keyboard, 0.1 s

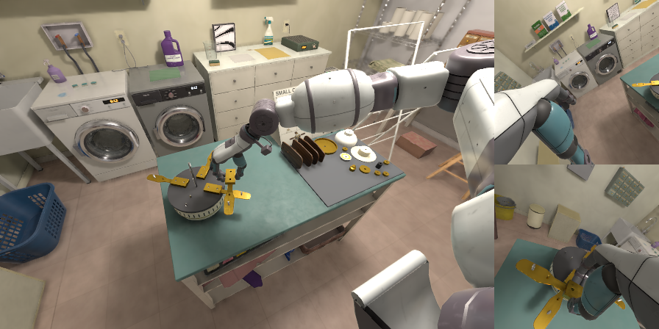R -62 507 431, 2 100 -2, -100 2 -1, 31, tips 21 32 153, 30 83 155, 6 83 154. L -592 127 59, 0 100 0, 42 0 -91, 119, tips 21 14 152, 30 -130 154, 6 -130 154. Base. Head -25 46. Camera 686, 0 72 69, 100 0 0

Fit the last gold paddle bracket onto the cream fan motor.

R> a27 r2 s10 e2 x14
